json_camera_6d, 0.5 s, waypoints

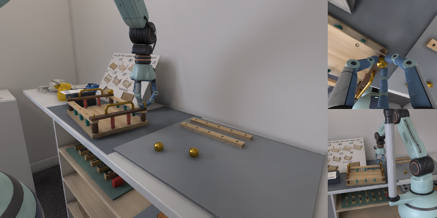R -80 -23 721, -3 95 30, 67 24 -70, 22, tips 0 -19 146, 17 5 146, -14 14 147. Base. Camera 284, 3 -95 -30
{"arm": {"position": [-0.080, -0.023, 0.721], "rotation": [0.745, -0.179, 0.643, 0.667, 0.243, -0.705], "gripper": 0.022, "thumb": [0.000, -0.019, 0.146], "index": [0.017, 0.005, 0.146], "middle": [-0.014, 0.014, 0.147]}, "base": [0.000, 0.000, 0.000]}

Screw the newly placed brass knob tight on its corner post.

{"arm": {"position": [-0.080, -0.022, 0.721], "rotation": [0.749, -0.178, 0.639, 0.662, 0.244, -0.708], "gripper": 0.032, "thumb": [0.000, -0.024, 0.146], "index": [0.021, 0.010, 0.146], "middle": [-0.020, 0.015, 0.147]}, "base": [0.000, 0.000, 0.000]}
